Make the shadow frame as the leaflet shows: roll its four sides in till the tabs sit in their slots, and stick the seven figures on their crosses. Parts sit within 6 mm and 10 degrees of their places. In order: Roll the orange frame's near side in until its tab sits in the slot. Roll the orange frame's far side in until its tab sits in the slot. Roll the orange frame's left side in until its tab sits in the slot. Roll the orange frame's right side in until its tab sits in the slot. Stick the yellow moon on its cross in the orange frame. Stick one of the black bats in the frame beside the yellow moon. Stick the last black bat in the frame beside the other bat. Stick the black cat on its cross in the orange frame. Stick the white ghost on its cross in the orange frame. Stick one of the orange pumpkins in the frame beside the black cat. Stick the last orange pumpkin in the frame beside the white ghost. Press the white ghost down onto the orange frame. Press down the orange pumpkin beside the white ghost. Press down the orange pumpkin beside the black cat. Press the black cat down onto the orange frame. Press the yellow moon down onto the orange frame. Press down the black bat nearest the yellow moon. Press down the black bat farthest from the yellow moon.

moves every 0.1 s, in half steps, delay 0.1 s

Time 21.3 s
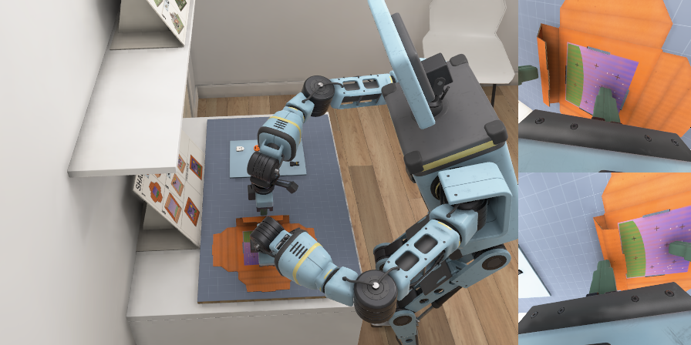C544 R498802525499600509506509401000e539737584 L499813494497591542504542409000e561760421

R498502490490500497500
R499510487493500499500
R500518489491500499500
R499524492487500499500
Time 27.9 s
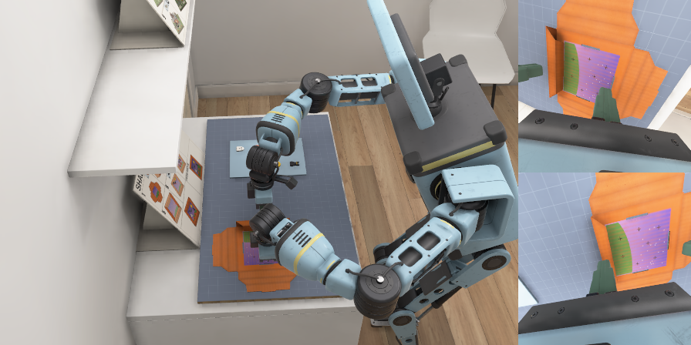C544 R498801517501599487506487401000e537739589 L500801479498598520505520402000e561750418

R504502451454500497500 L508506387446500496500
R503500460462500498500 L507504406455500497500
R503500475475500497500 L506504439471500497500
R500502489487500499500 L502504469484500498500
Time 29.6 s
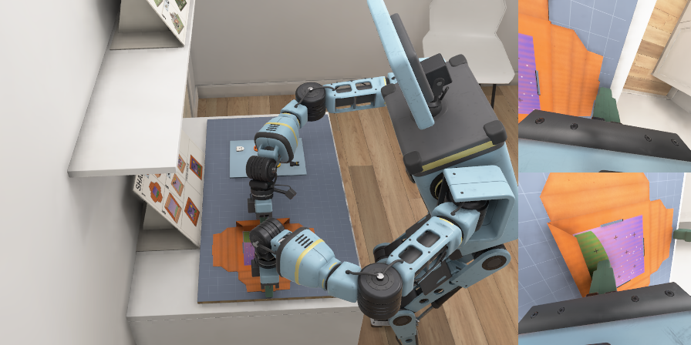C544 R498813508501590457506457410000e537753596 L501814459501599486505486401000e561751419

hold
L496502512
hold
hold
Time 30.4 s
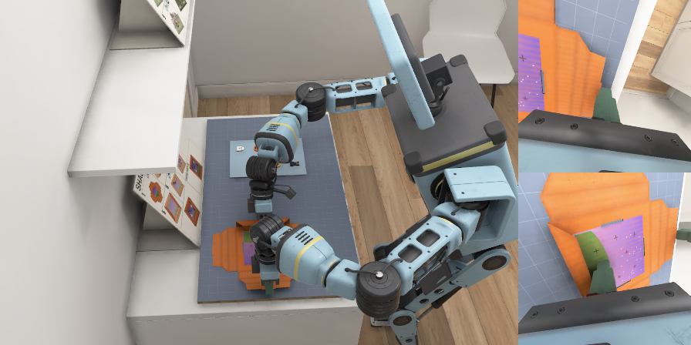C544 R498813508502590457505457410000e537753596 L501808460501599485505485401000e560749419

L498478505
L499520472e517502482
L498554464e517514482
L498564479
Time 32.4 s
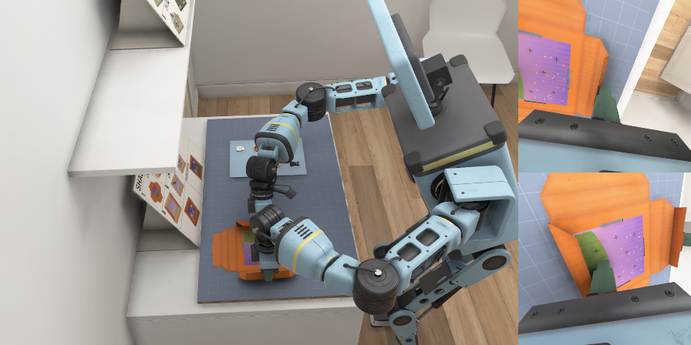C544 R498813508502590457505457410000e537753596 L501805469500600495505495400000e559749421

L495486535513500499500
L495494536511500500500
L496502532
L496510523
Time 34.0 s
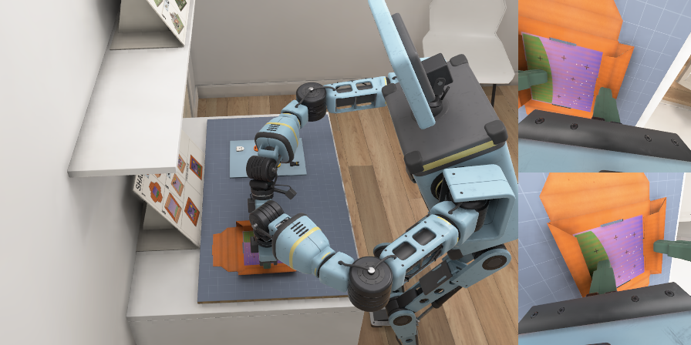C544 R498813508501590457505457410000e537753596 L500810480499600505505505400000e557753424

L497518499499500498500
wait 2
L498516501
L497516503
L499514507502500499500
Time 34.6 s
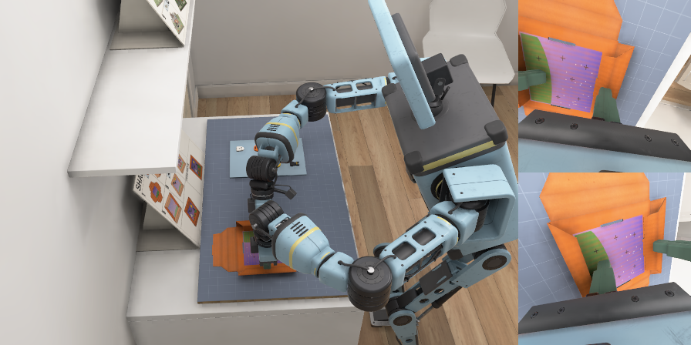C544 R498813508501590457505457410000e537753596 L500810480499600504505504400000e556753424

L497510510504500500500
L497498510508500499500
L497486510510500498500
L495486504
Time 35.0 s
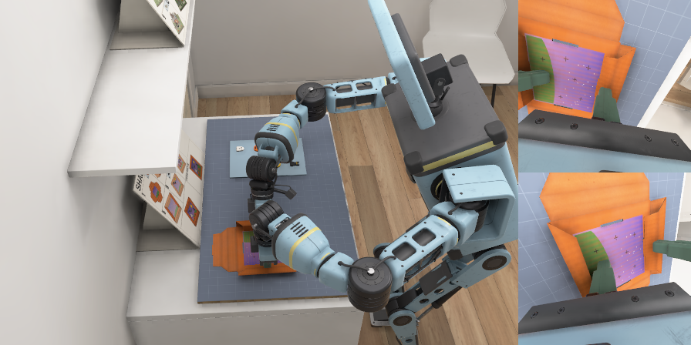C544 R498813508502590457505457410000e537753596 L500809481500600508505508400000e557753424

L497494499503500501500
L497502499
hold
hold
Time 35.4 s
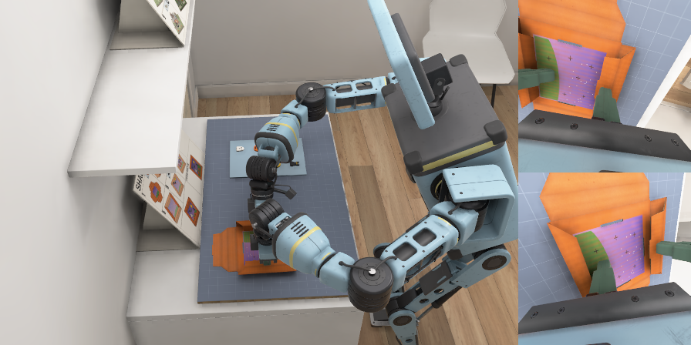C544 R498813508502590457505457410000e537753596 L500808481499600509505509400000e557752423

L498494494493500499500
L498482490484500498500e488476513
L499478487482500499500
L498484486487500499500
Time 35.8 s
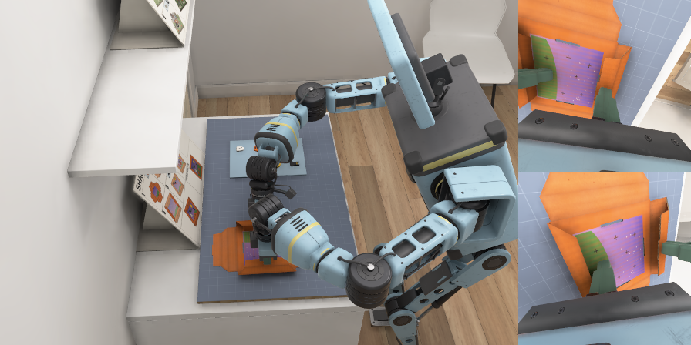C544 R498813508502590457505457410000e537753596 L500804480500600500505500400000e555749425

L499506492497500499500
L496524500506500500500
L496534502511500500500
L496534502509500501500
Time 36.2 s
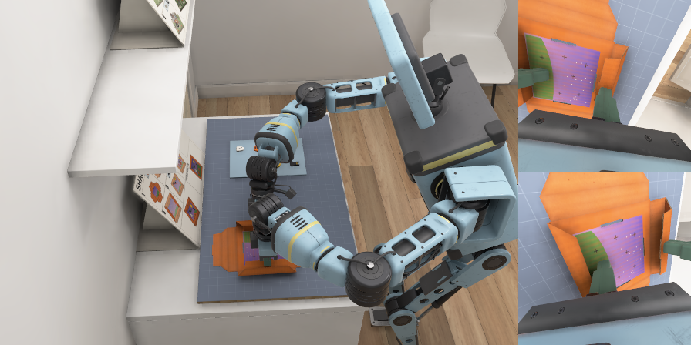C544 R498813508502590457505457410000e537753596 L500807479500600502505502400000e556751424

L496528502
L496520502502500499500
L497514499
hold
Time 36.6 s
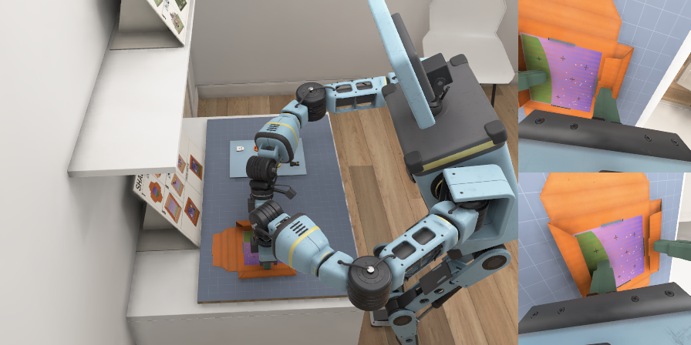C544 R498813508501590457505457410000e537753596 L500810480500600504505504400000e556753424

hold
hold
hold
L496504502507500501500
L496504506513500501500
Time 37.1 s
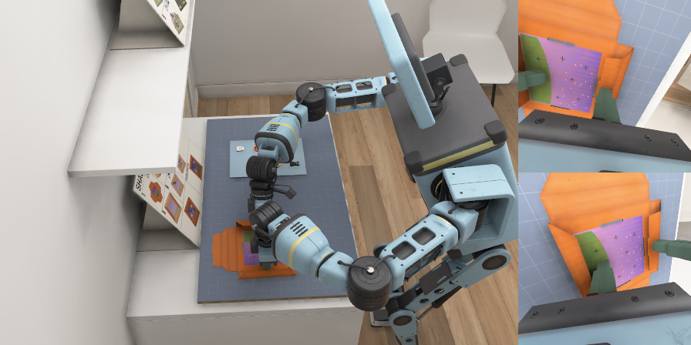C544 R498813508502590457505457410000e537753596 L500810480500600504505504400000e557753423

L497502508515500500500
L496502510515500500500
L497504508511500500500
L497504503506500500500
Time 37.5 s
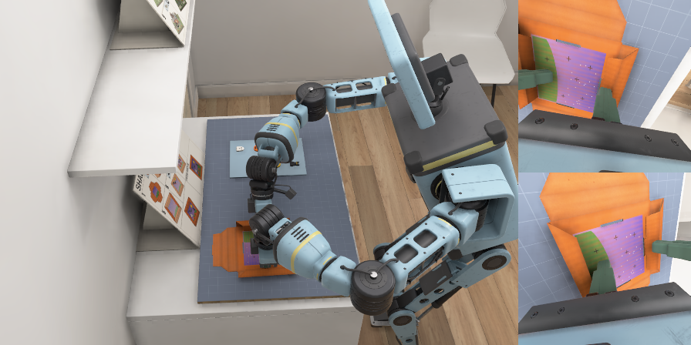C544 R498813508502590457505457410000e537753596 L500810482499599515505515401000e558754422

L496504502504500500500
hold
hold
L497504503
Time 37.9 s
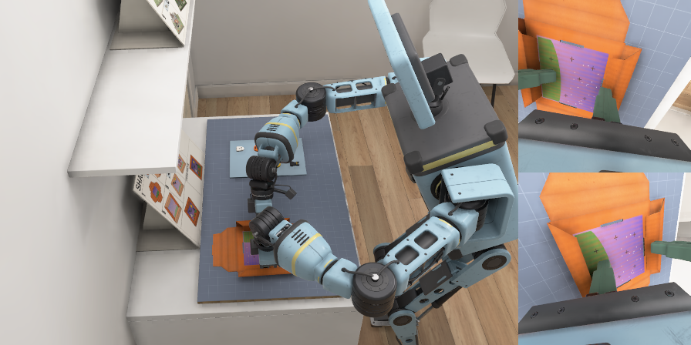C544 R498813508502590457505457410000e537753596 L500810482499599517505517402000e559755421

L498506505
L498506505
hold
hold
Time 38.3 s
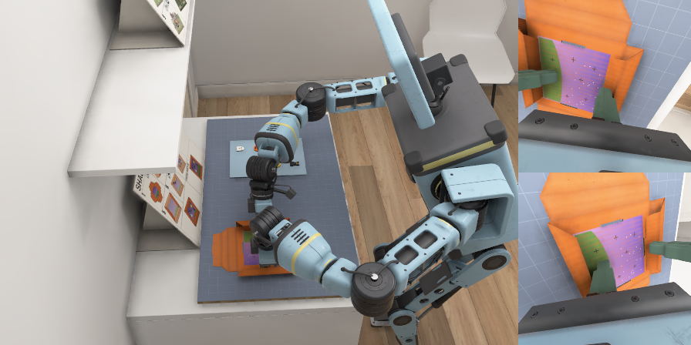C544 R498813508502590457505457410000e537753596 L500810483499599517505517402000e558755422

hold
L496506502
L497508503
L496510506
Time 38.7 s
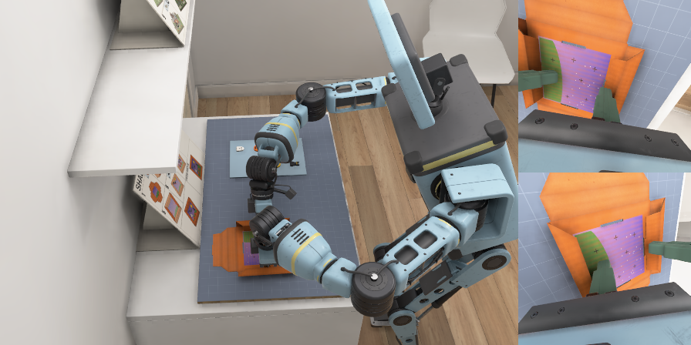C544 R498813508502590457505457410000e537753596 L500811484499598517505517402000e558755422

L498508505
hold
hold
L497504499
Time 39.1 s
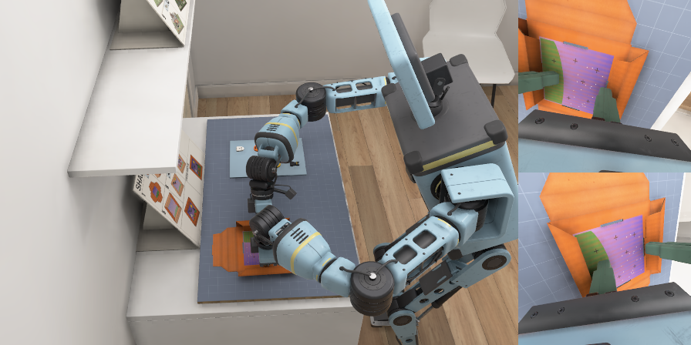C544 R498813508502590457505457410000e537753596 L500811485499599517505517402000e558755423

hold
L497502499
L497492497497500499500
L496478495491500499500
L498470490485500500500e490470508
L500468483480500499500
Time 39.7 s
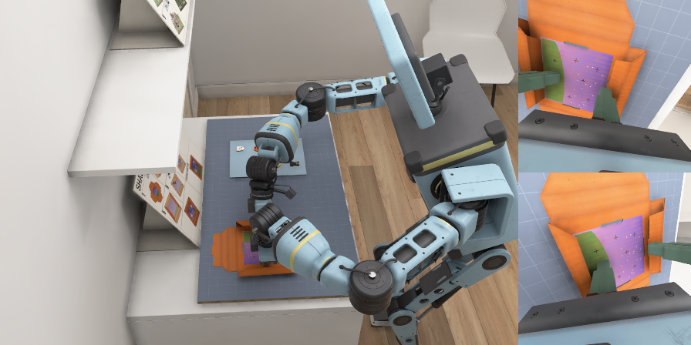C544 R498813508502590457505457410000e537753596 L500808484499599513505513401000e557752424

L499472477481500497500
L498478473484500498500
L497492471489500500500
L498506473496500500500
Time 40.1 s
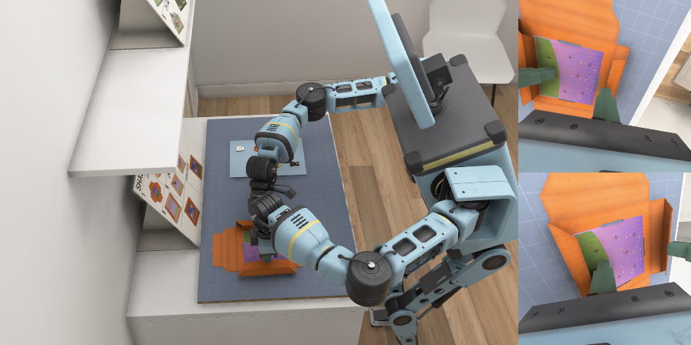C544 R498813508502590457505457410000e537753596 L500802479499600500505500400000e556748424

L500518483
L498526496502500499500
L497528510506500500500
L495526515509500501500
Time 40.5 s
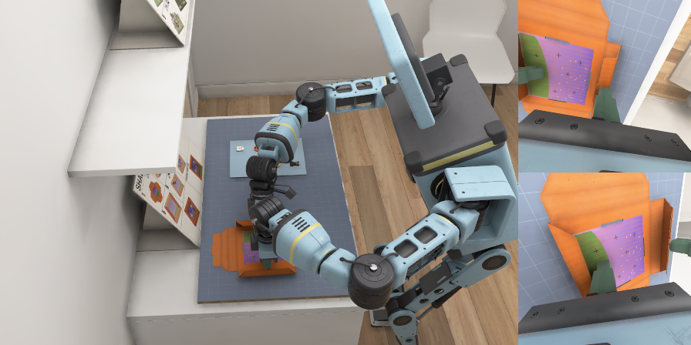C544 R498813508502590457505457410000e537753596 L501806477500600500505500400000e557750423

L495522515506500500500
L496516512
L497512508502500499500
hold
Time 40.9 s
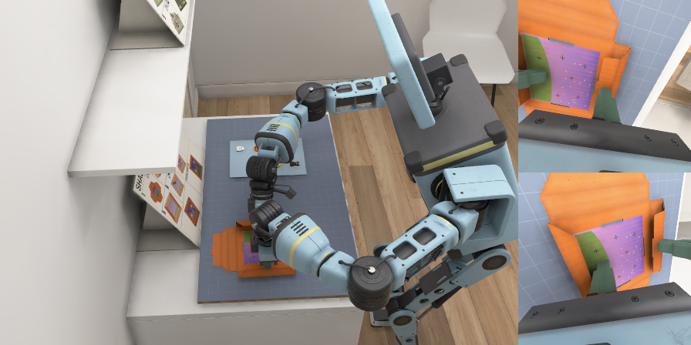C544 R498813508502590457505457410000e537753596 L500809480500600504505504400000e557752424

hold
L496504500
hold
hold
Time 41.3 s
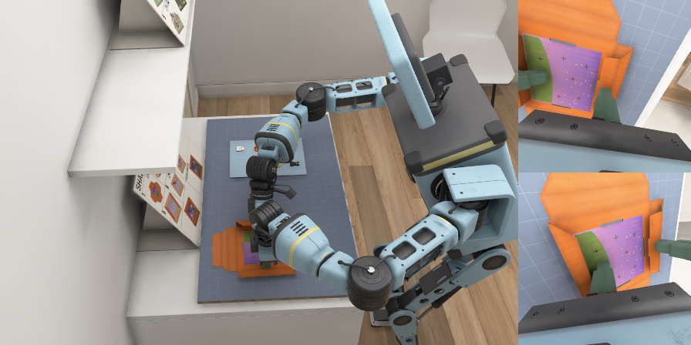C544 R498813508502590457505457410000e537753596 L500809480500600504505504400000e556752424

hold
L497488499503500501500
L497474497504500500500
L497466488502500499500
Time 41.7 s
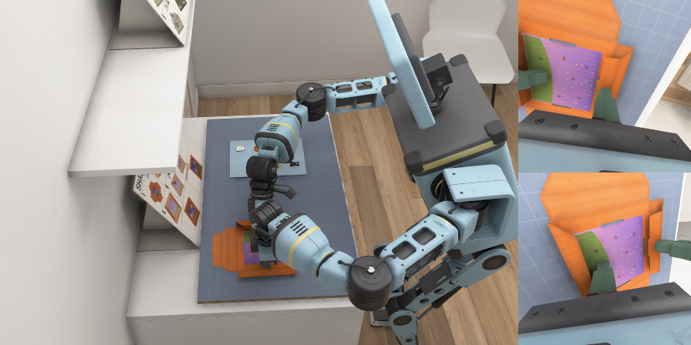C544 R498813508502590457505457410000e537753596 L500807480499600505505505400000e557751423

L499470477496500500500
L498484464491500499500e510480487
L500504457491500499500
L500528459
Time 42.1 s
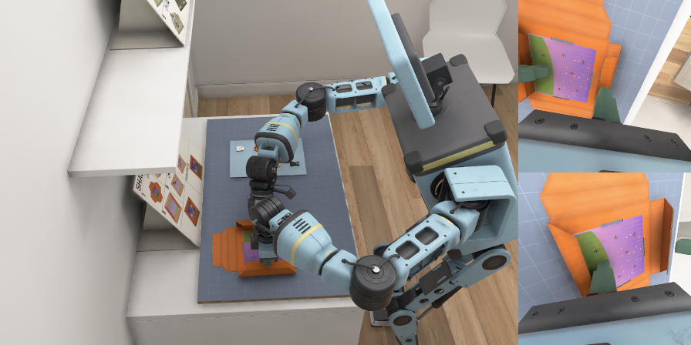C544 R498813508502590457505457410000e537753596 L501802474500600502505502400000e559748421

L500544468497500499500
L499552481
L496550495
L495534509
